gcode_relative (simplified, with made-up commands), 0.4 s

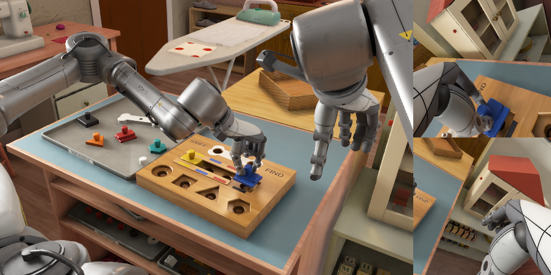R 528 -322 291, 0 0 -100, 100 0 0, 104, tips 9 -10 133, 25 112 135, 7 113 135, -11 113 131. L 639 -72 86, 5 -2 -100, -93 37 -5, 6, tips 16 -34 134, 17 -66 135, 7 -48 71, -11 -46 63. Camera 33 -536 611, 61 61 -50, 71 -70 1

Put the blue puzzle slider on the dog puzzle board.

T2 G91 G1 X-4.1 Y3.4 Z-14.5 A0.0 B0.0 C1.0 S0.0
